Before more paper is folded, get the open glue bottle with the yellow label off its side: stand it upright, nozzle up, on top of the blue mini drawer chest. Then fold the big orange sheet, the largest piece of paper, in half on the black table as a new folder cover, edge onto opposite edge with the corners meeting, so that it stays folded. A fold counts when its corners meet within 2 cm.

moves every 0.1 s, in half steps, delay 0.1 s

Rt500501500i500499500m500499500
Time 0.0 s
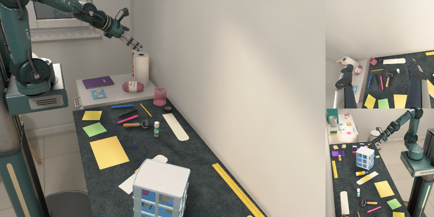C531 R470574512564552556545534417106t500437622i510562623m490562623e394525444

R502508497
R505522487497500501500
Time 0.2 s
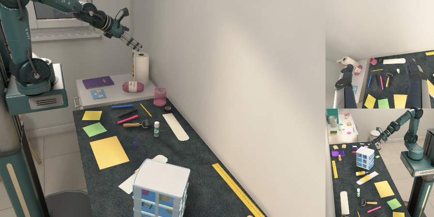C531 R470574512564552556545534417106t500437622i510562623m490562623e394525444

R509546473493502500500t500502501i500499501m500499501
R514570457489502498500t500506502i500495501m500495501
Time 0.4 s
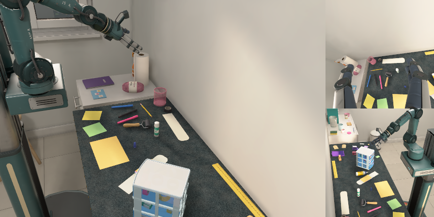C531 R471577510564553556545533417106t500438622i510561623m490561623e394525443

R516588446487502499500t500503500i500499500m500499500
R517598440484502500500t500503501i500497501m500497501
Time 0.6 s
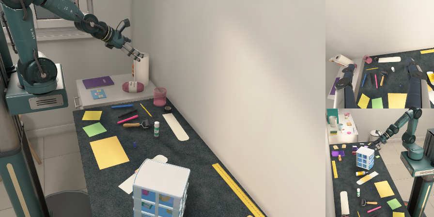C531 R472586505565555553544529415104t500441624i510559624m490559624e396525444

R517602436483502501500t500500499i500500499m500500499e547506535
R517602436481504500500t500502499i500497499m500497499
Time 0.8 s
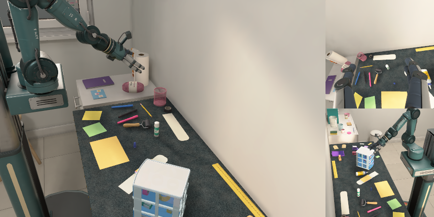C531 R474597498565558549543524413102t500442624i510559624m490559624e400525447

R517604436481504500500
R517604436481502500500t500503499i500497499m500497499
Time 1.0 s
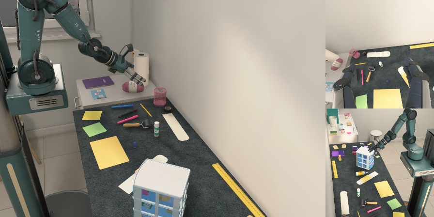C531 R476608491566561544542519411099t500443623i510556624m490556624e406527450

R516604438481502500500t500503500i500496500m500496500
R518604439481502500500t500503500i500495500m500495500
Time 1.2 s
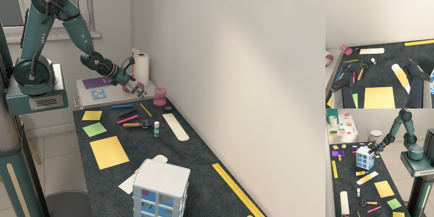C531 R478619484566564540542513410096t500445622i510555623m490555623e416530453

R518604439481502500500t500503500i500495500m500495500
R517604436483502501500t500503500i500496500m500496500
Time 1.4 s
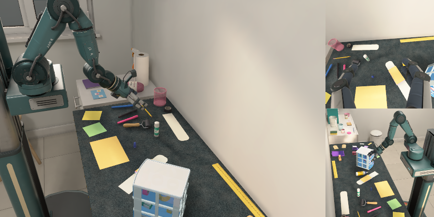C531 R480631478566566535542507409091t500447623i510552623m490552623e426535454

R515604436483502501500i500495500m500495500
R515602436481504500500t500503500i500495500m500495500
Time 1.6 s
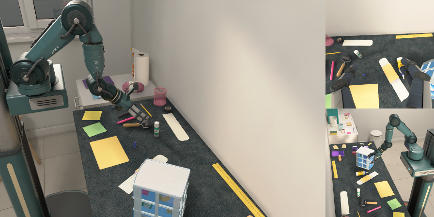C531 R482642471566569531541501409086t500448623i510549623m490549623e436543453

R517602440480502502500t500506500i500495500m500495500
R519600444482502503500t500503500i500496500m500496500
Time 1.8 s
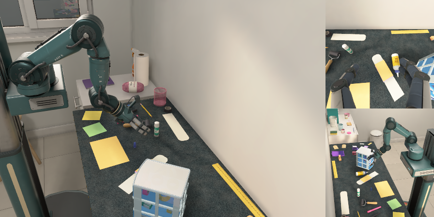C531 R484653464566571525540495409082t500450623i510546623m490546623e443553450

R521594450482502503500t500503500i500497500m500497500
R525590454482502503500t500502500
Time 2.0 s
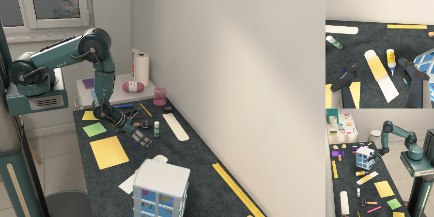C531 R487664457565573520540490409077t500453623i510544623m490544623e449563447

R528584461482502503500t500503500i500498500m500498500
R530578465485502502500t500504500
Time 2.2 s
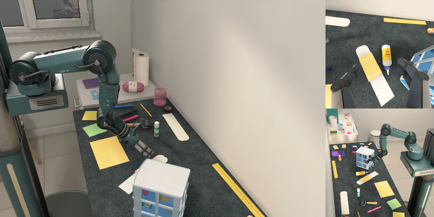C531 R490673453565575515540484410075t500454623i510543623m490543623e452571444

R525562473489500503500i500497500m500497500
R517542482492500502500i500499500m500499500
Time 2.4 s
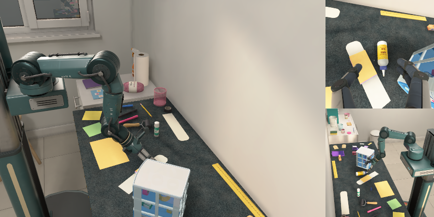C531 R493682449564576511540480410072t500456623i510542623m490542623e455579443

R508522491t500503500i500497500m500497500
Rt500500499i500501500m500501500e477508503
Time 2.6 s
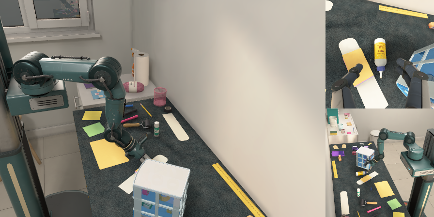C531 R495686447563577510540478411069t500457623i510541623m490541623e456584442

Ri500501500m500501500e478502506
Rt500499500e481500505
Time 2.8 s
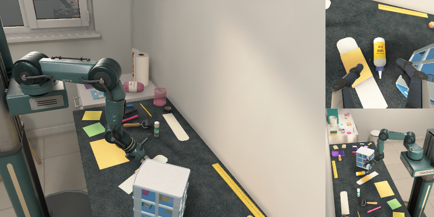C531 R495686447563577509540478411068t500458622i510541623m490541623e456585442

hold
hold
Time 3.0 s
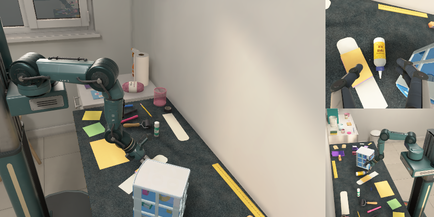C531 R495686447563577509540478411070t500457622i510541623m490541623e454585442

hold
hold
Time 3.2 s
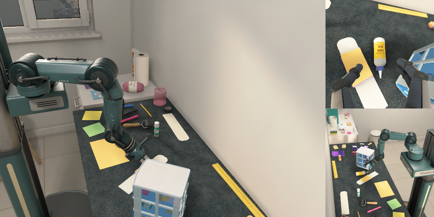C531 R495686447563577509540478411070t500457622i510541623m490541623e453585442

R505506503t500502500i500499500m500499500
R512516503t500503500i500497500m500497500
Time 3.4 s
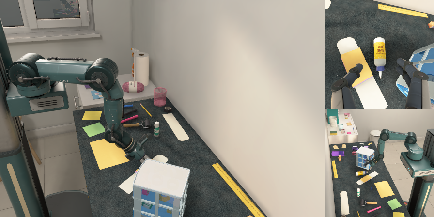C531 R495686447563577509540478411070t500457622i510541623m490541623e453585442

R521530503t500504500
R530540504498502499500t500502500i500497500m500497500
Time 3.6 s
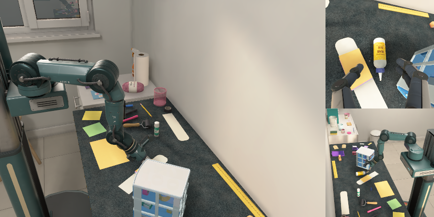C531 R497688447564577509540478411066t500459622i510540623m490540623e454587442

R534546506t500503500i500496500m500496500
R535544507i500495500m500495500
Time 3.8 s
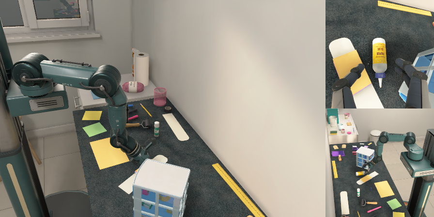C531 R500693448564577509539477411064t500461622i510538623m490538623e455591443

R529538506t500503500
R523530504i500495500m500495500
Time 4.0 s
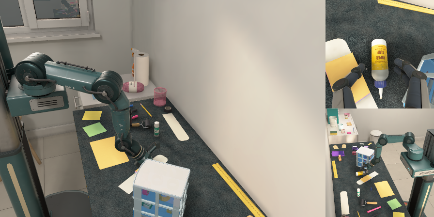C531 R504698448564577508539477411059t500462622i510536623m490536623e456597444

R517520503t500503500i500495500m500495500
R509512501t500504500i500495500m500495500
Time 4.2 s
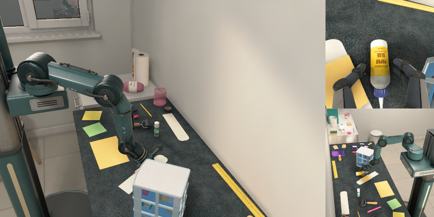C531 R507701449564577508539477411055t500463622i510533623m490533623e457601444

R502504501t500505500i500495500m500495500
R499500502t500505500i500495500m500495500
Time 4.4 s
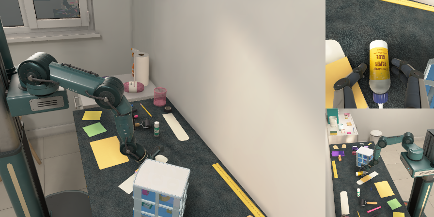C531 R508702449564577508539477411050t500466622i510530623m490530623e457603445

Rt500505500i500495500m500495500
Rt500505500i500495500m500495500
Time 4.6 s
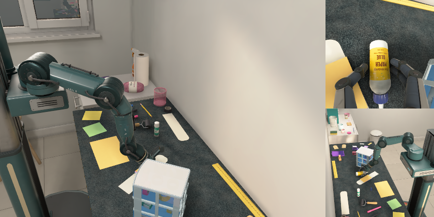C531 R508702449564577508539477411045t500469622i510528623m490528623e457603445

Rt500505500i500495500m500495500
Rt500505500i500495500m500495500
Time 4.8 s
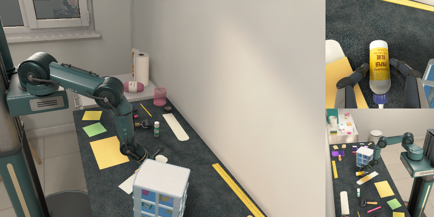C531 R508702449564577508539477411039t500472622i510525623m490525623e457603445

Rt500501500i500499500m500499500
Rt500506499i500496499m500496499
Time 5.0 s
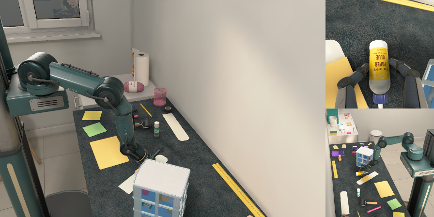C531 R508702449564577508539477411038t500472623i510524624m490524624e457603445

Rt500510497i500493498m500493498
Rt500513496i500491497m500491497
Rt500512497
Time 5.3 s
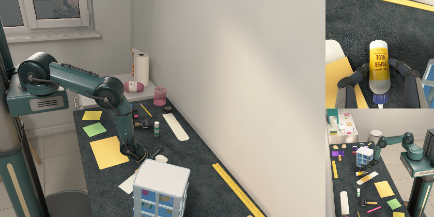C531 R508702449564577508539477411036t500474622i510523623m490524623e457603445

Rt500512497i500490498m500490498
hold
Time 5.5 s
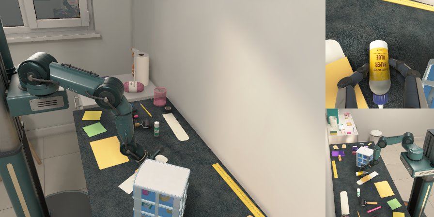C531 R508702449564577508539477411035t500474622i510523623m490523623e457603445

R496496502
hold
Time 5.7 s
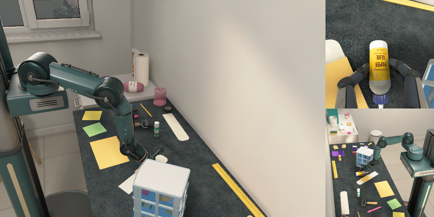C531 R508702449564577508539477411035t500474622i510523623m490523623e457603445

hold
hold
R500488500
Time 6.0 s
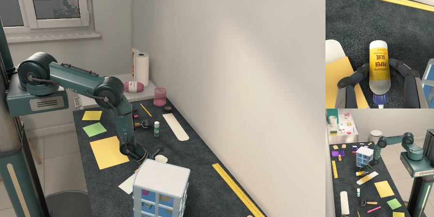C531 R507702449564577508539477411035t500474622i510523623m490523623e457603445

R499476502
R497454501496496500500
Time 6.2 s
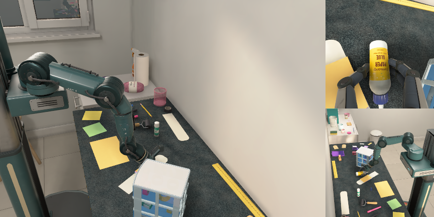C531 R508701449564577508539477411035t500474622i510523623m490523623e457602445

R497432501487490499500
R499410502474480496500
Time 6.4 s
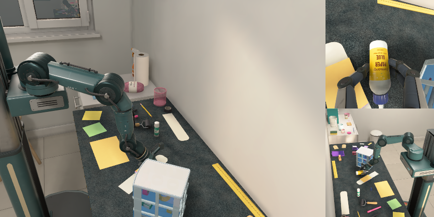C531 R507697449564577508540476411035t500474622i510523623m490523623e458598445

R498396503463472496500
R498388503454464496500e479398520
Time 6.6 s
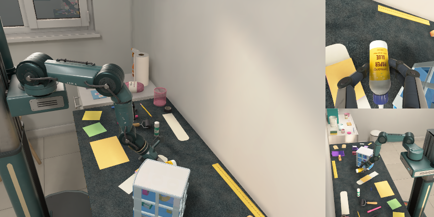C531 R507688449564577506545468417035t500474622i510523623m490523623e458589446

R498386503446458496500
R498386503443458498500
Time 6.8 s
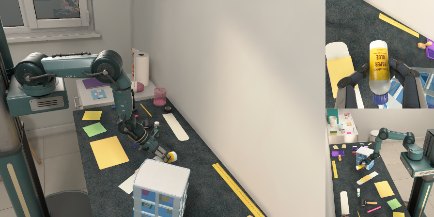C531 R507676449565576501555454430035t500474622i510523623m490523623e456577448

R499386502442458500500
R500392500443458501500
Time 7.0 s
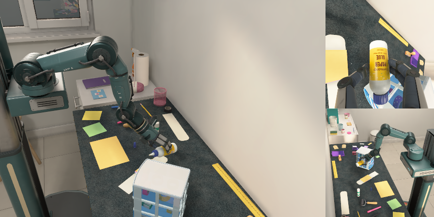C531 R507664449566575496563441450035t500474622i510523623m490523623e453566450

R500400493442458503500
R498416480441458505500
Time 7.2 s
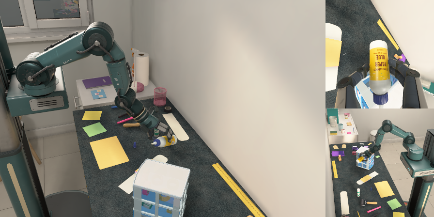C531 R507652449567574490570433473035t500474622i510523623m490523623e450556452

R496436467440460506500
R495458450441460509500
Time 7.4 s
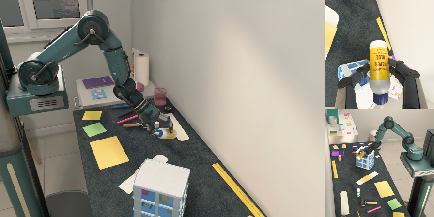C531 R507643447568572485573431499035t500474622i510523623m490523623e447549453

R494476436440462511500
R492492423441462514500
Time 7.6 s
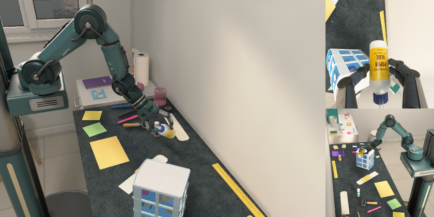C531 R507638442568570480573436524035t500474622i510523623m490523623e445546451

R492504416440462515500
R491510413441462516500
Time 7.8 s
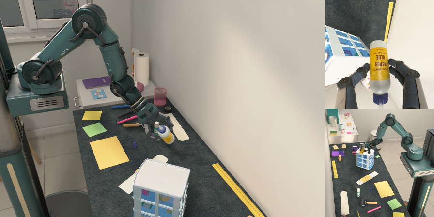C531 R506637433568569474571447547035t500474622i510523623m490523623e445545448

R491510413443464517500
R489508417448468518500
